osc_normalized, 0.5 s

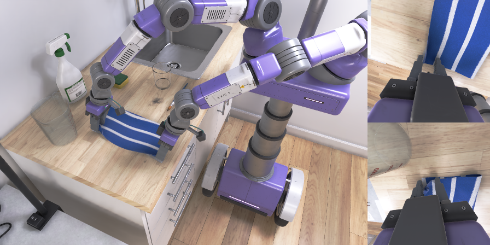R 468 -606 25, 15 -23 -96, -99 -8 -13, 32. L 484 -328 25, 21 -29 -93, -98 -9 -19, 32. Camera 951 -49 766, -62 -27 -74, -41 91 1

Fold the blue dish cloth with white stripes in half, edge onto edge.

[0.100, -0.023, 0.008, -0.114, -0.008, -0.007, 0.31, 0.085, -0.004, 0.025, -0.071, -0.070, 0.000, 0.32]
